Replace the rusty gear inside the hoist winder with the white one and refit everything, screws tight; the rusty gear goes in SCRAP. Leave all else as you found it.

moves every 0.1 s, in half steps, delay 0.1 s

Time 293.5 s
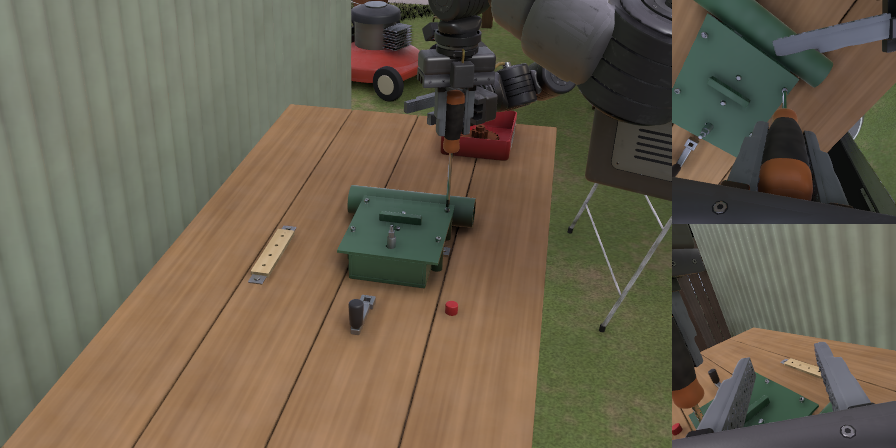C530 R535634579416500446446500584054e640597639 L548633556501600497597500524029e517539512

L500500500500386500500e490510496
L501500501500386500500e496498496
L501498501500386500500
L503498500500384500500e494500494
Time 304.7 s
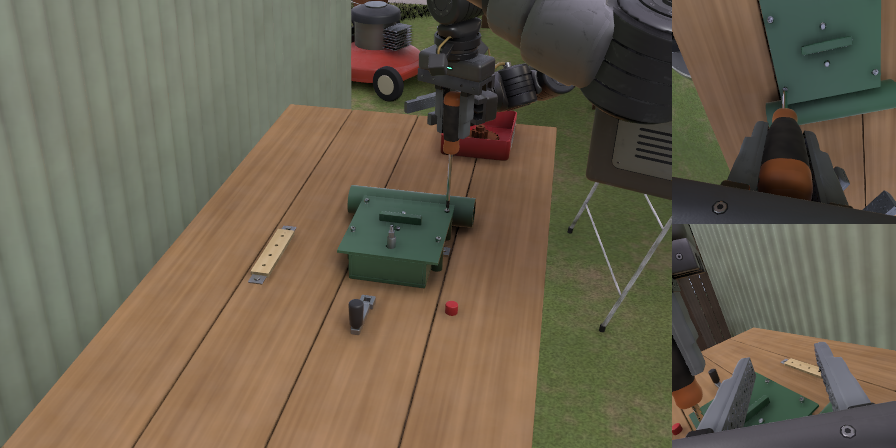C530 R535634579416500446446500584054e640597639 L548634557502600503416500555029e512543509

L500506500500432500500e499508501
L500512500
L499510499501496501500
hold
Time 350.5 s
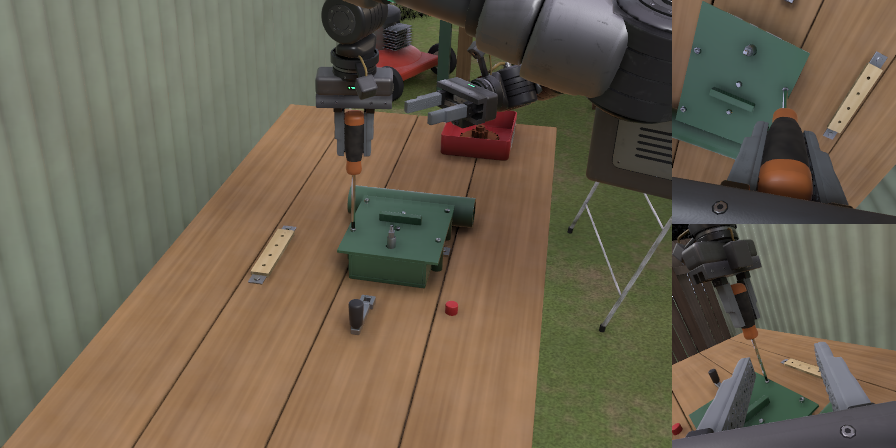C530 R535634579416500446446500584054e640597639 L508635541500600505400500506029e492544483

hold
L501504499500546500500
L501504499500594500500
L501504499499614499500e509480506
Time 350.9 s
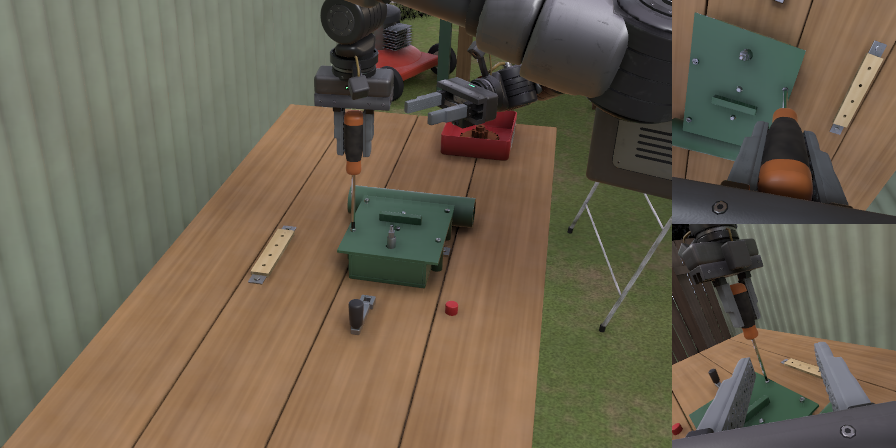C530 R536634579416500446446500584054e640597639 L508635541501600505401500517029e492544483

L501504499499616499500
L501504499499616501500
L501504499499616501500e516476515
L501504499499616499500
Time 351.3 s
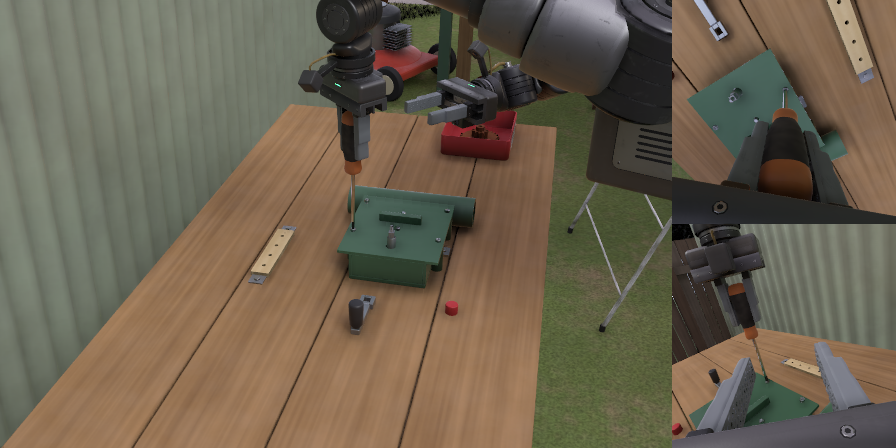C530 R536634579416500446446500584054e640597639 L508635541504600502455500589029e494540484

L501504499499616499500
L501504499500616500500e520476519
L500504497499618499500
L500504497499616499500
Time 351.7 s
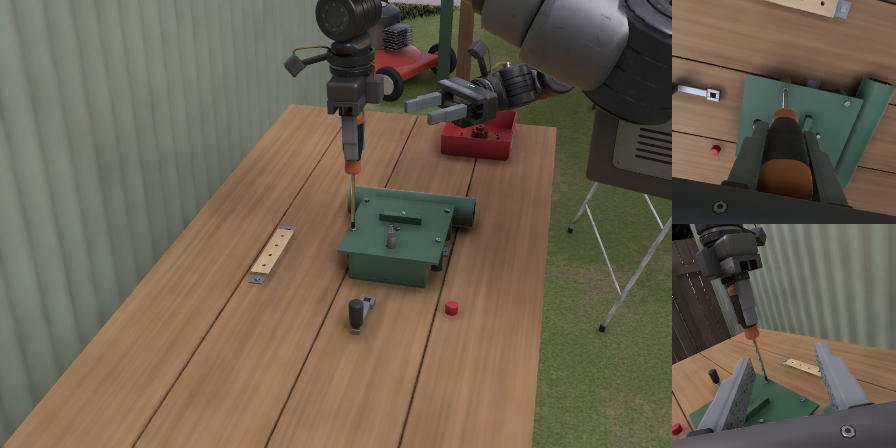C530 R535634579416500446446500584054e640597639 L508635541504600498536500593029e498534488

L499504499499616499500
L499504499499614499500e513492513
L499504499499616499500e504502507
L499504499499616499500
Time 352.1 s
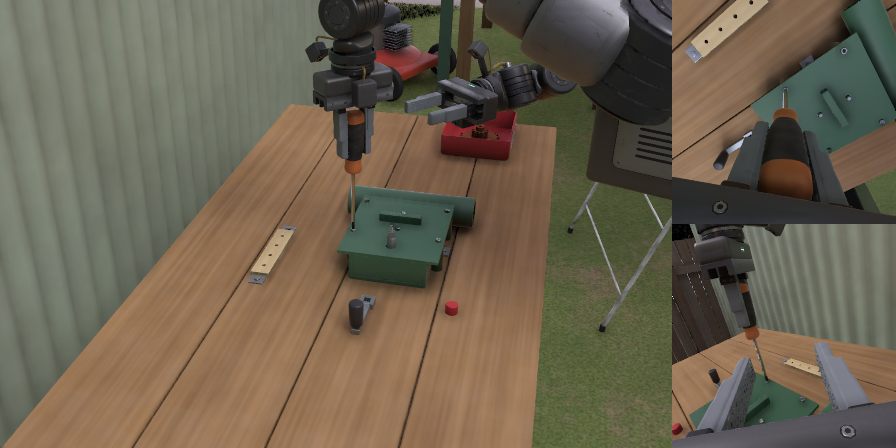C530 R536634579416500446446500584054e640597639 L508635541502600496589500545029e502530491

L499504499499616499500e500502503
L500504500500616500500
L500504500499616499500e497504497
L500504500499616499500
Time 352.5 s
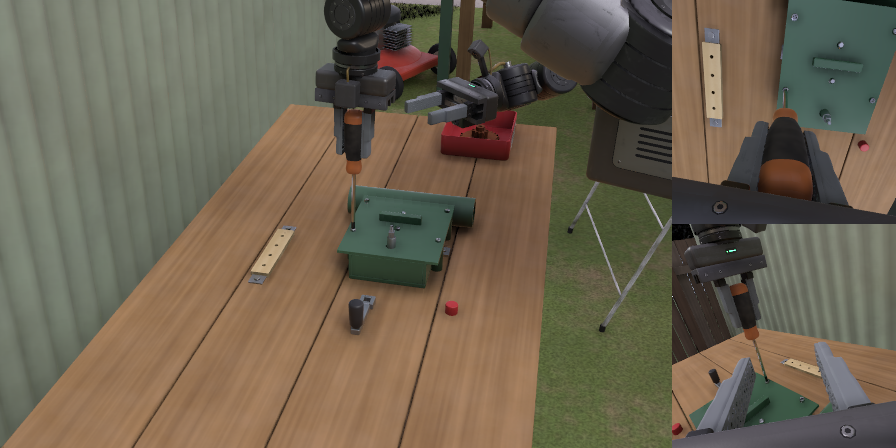C530 R536634579416500446446500584054e640597639 L508635541497600496589501455029e503530492

L500504500499616499500e497502497
L500504500499618499500
L500502500499606499500
L500496500
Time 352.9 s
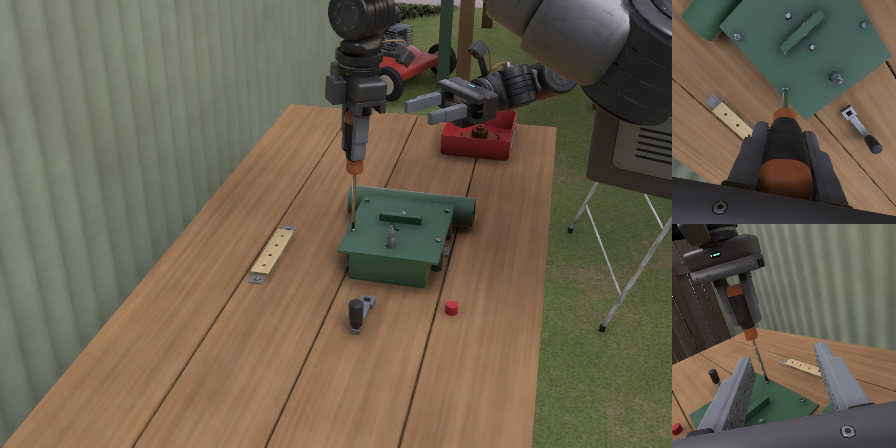C530 R536634579416500446446500584054e640597639 L508635541495600499536501407029e503529492

L500490500499498499500
L501490499499442499500
L500494497500404500500
L500500497501388501500
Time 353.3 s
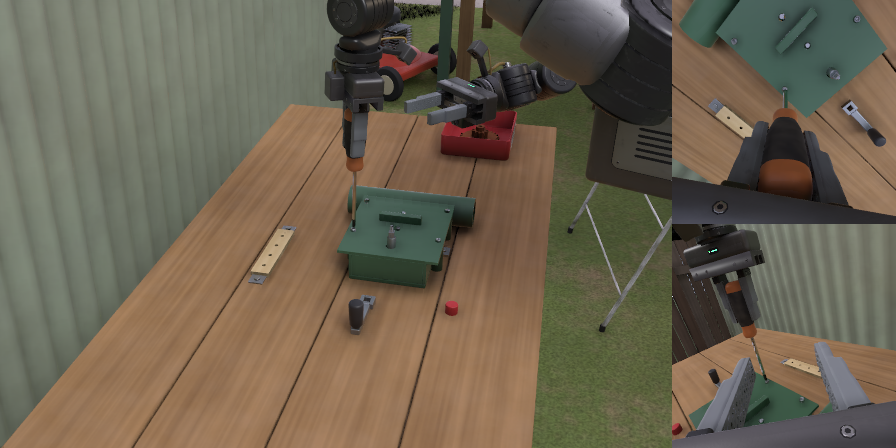C530 R535634579416500446446500584054e640597639 L508634541496600498538500408029e503528491

L501500499501386501500
L500500500500386500500
L500498500500386500500
L503500500501386501500
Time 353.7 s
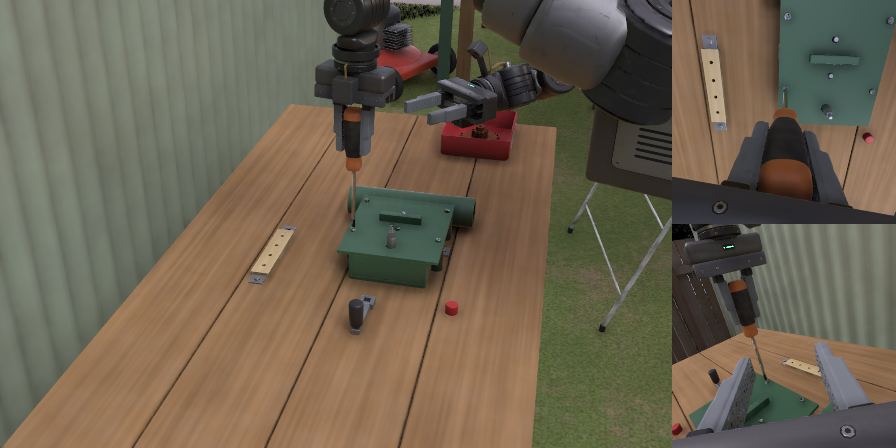C530 R535634579416500446446500584054e640597639 L508634541499600495594500466029e500534490

L503500500501386501500e487520490
L503500500500386500500
L501498499500386500500e487516487
L501500501501386501500
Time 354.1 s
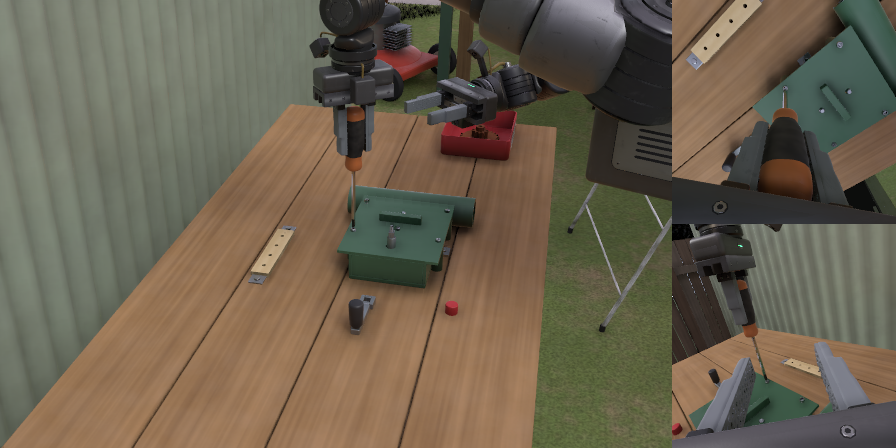C530 R535634579416500446446500584054e640597639 L508634541502600495588500547029e497539489

L501500501501388501500
L500500500500386500500e488512486
L500498500501386499500e493502487
L501498501500386500500
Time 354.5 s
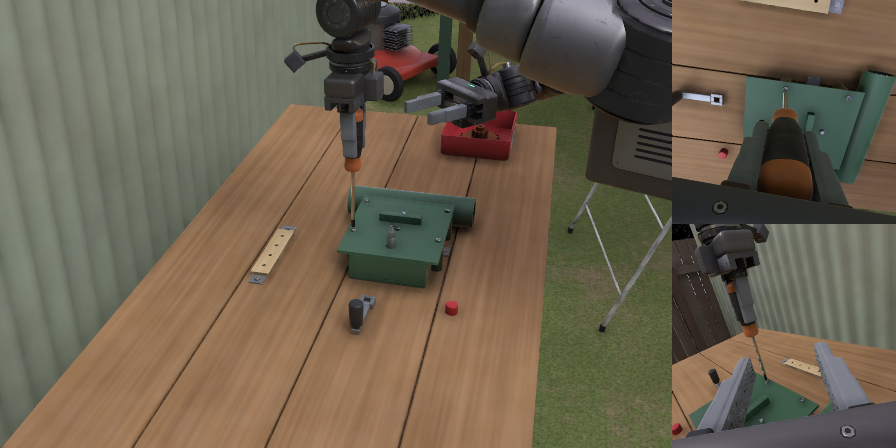C530 R535634579416500446446500584054e640597639 L508634541505600499524500597029e494543486

L501500501500386500500e493506490
L499500501501384501500e494498489
L500500500501386501500
L500500500500386500500e496504493
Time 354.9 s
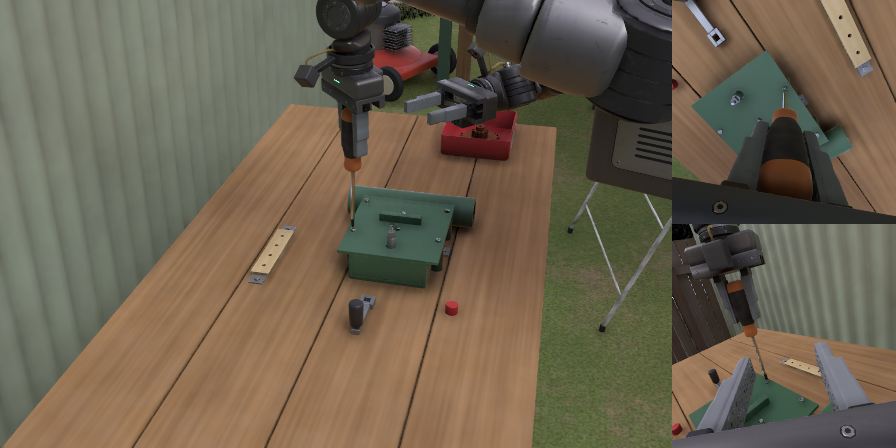C530 R535634579416500446446500584054e640597639 L508634541503600503444500583029e493543484

L500500500501386499500e500496497
L499498501500384500500e500492497
L500500500500392500500e503492503
L500506500500432500500
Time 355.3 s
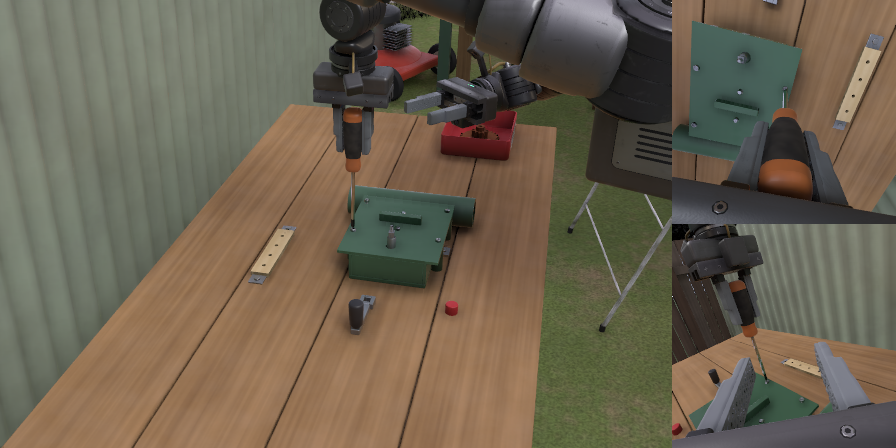C530 R535634579416500446446500584054e640597639 L508634541501600505401500514029e492544483

L500512500
L500510500500496500500
hold
hold
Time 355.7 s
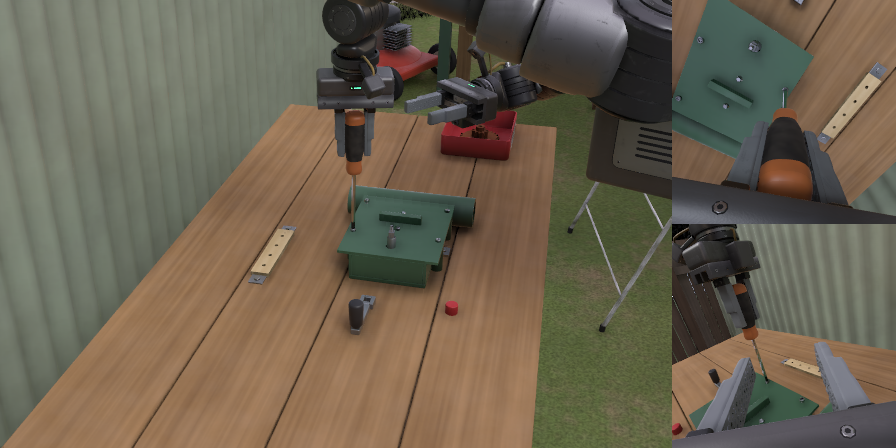C530 R535634579416500446446500584054e640597639 L508635541499600505400500494029e493544484

L501504499500546500500
L501504499499594499500e504482499
L501504499499614499500
L501504499499616499500
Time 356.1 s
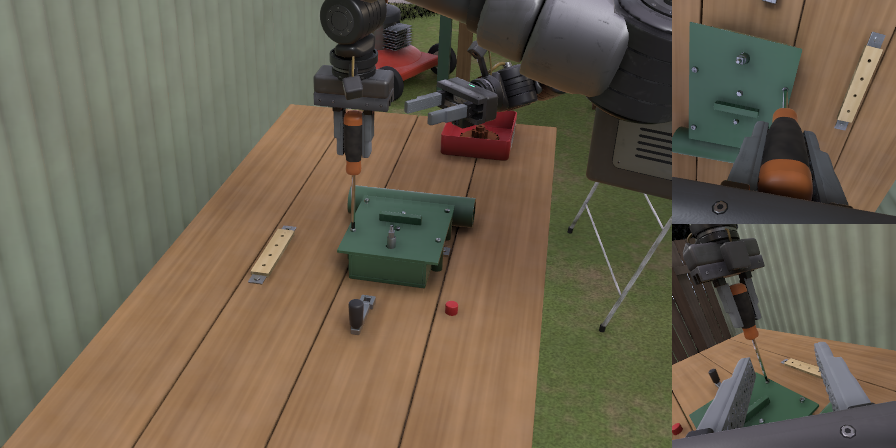C530 R535634579416500446446500584054e640597639 L508635541502600504407500536029e493542483

L501504499500614500500e511478508
L501504499500616500500
L501504499500618500500
L501504499499618499500
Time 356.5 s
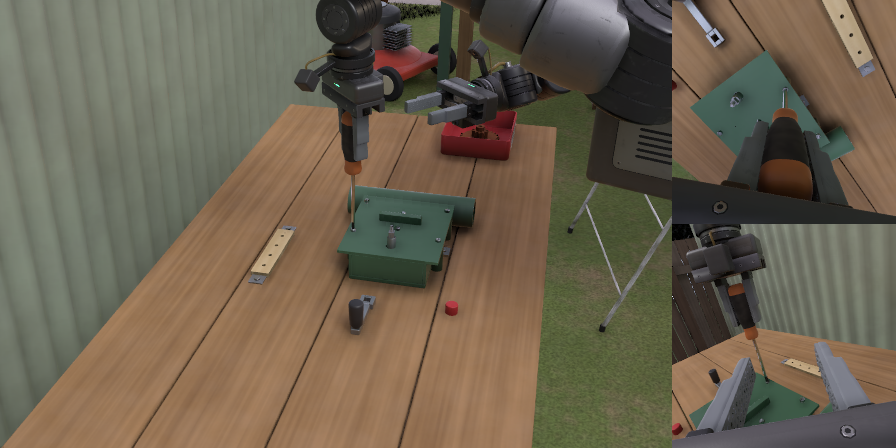C530 R536634579416500446446500584054e640597639 L508635541504600502463500593029e495537485

L500504497499616499500e520476519
L500504497500616500500
L500504497500616500500
L500504500500616500500e514492517
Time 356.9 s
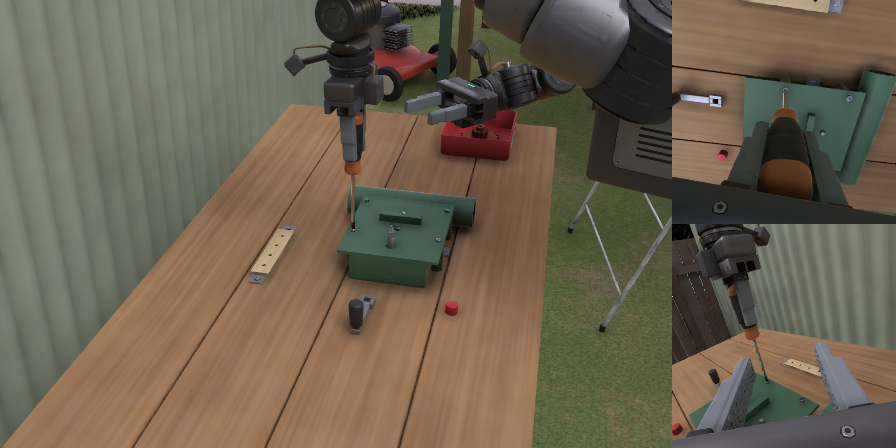C530 R536634579416500446446500584054e640597639 L508635541504600498544500590029e499533489

L499504499499618499500
L499504499499616499500e506502508
L499504499499616499500
L499504499499616499500e501504504
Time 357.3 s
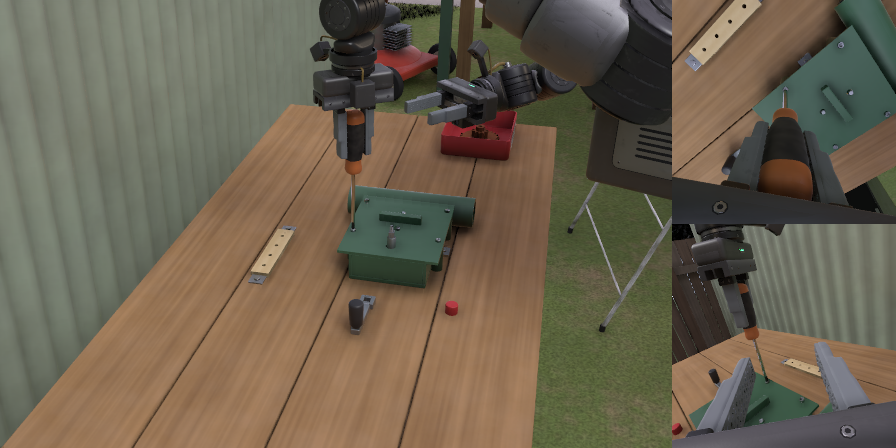C530 R536634579416500446446500584054e640597639 L508635541501600495596501527029e502530491

L499504499499616499500
L500504500499616499500e499504501
L500504500499618499500
L500504500499616499500e494502494
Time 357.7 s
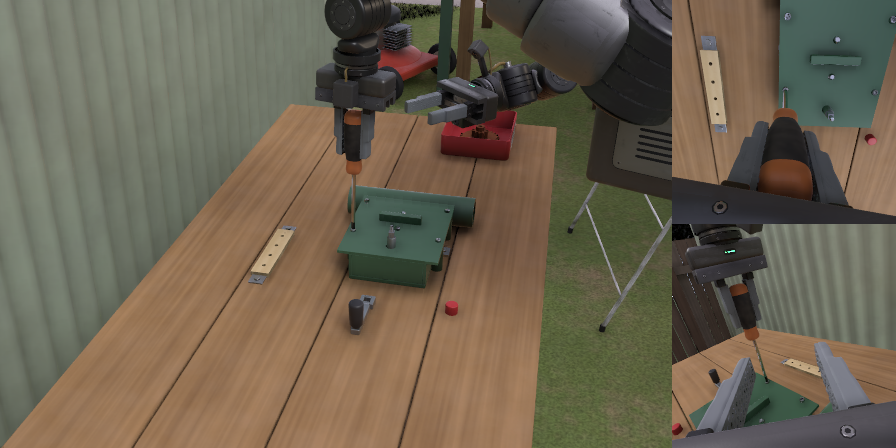C530 R536634579416500446446500584054e640597639 L508635541497600496590501456029e503530492

L500504500500616497500
L500502500499606499500e490506490
L500496500
L500490500500498497500
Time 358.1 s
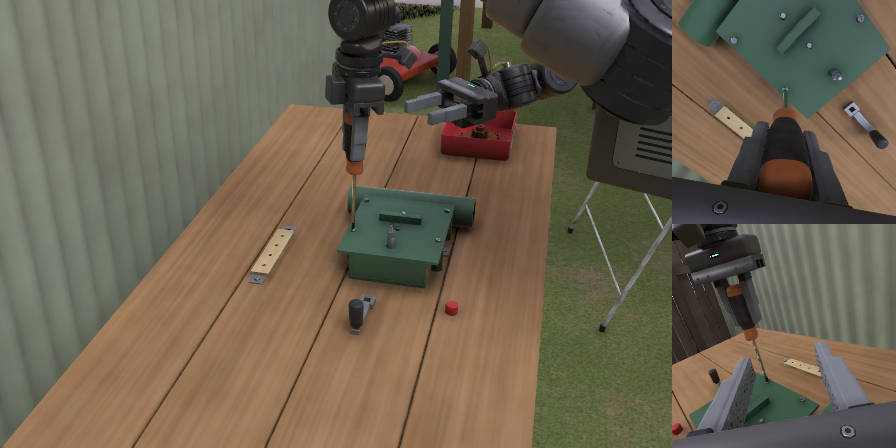C530 R535634579416500446446500584054e640597639 L508635541494600499524501403029e502530491

L500490497500442497500
L500496497500406500500
L501500499500390500500
L501500499500386500500
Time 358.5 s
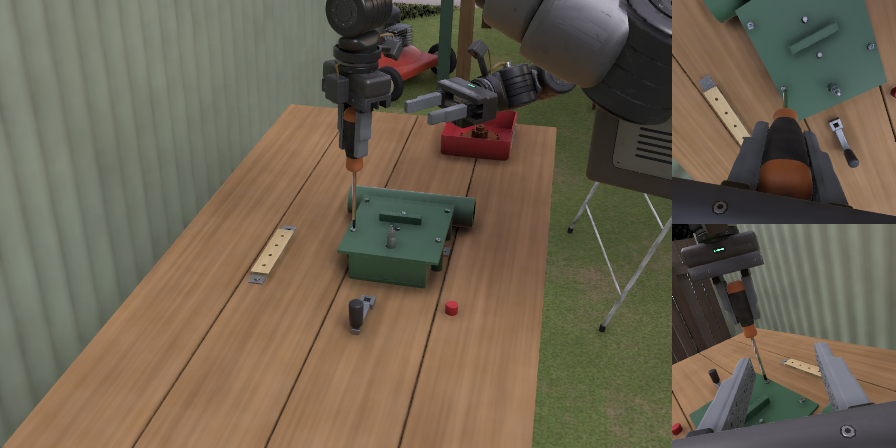C530 R535634579416500446446500584054e640597639 L508634540497600497566500424029e500532490

L501500499500386500500
L501498499501386501500
L503498500501386501500e493514496
L503500500500388500500
